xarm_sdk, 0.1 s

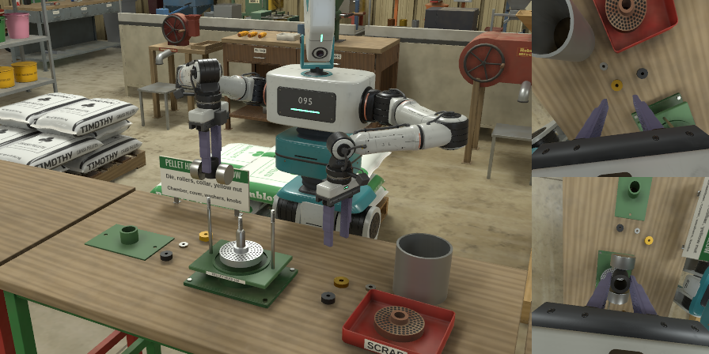R 542 -88 320, 0 0 -100, -100 -5 0, 40. L 454 249 146, 0 0 -100, 97 -26 0, 58. Base. Camera 1768 793 879, -80 -47 -37, -50 87 -1
right.set_servo_cartesian([542.0, -87.7, 319.7, 179.8, -0.1, -86.9])
right.set_gripper_position(264)
left.set_servo_cartesian([453.9, 249.3, 145.6, -179.9, 0.3, 75.1])
left.set_gripper_position(385)
base.move(0.0, 0.0, 0.0)

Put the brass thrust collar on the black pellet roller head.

right.set_servo_cartesian([550.1, -38.2, 314.7, 180.1, -0.1, -86.8])
right.set_gripper_position(197)
left.set_servo_cartesian([447.5, 262.7, 95.6, -179.9, 0.3, 72.6])
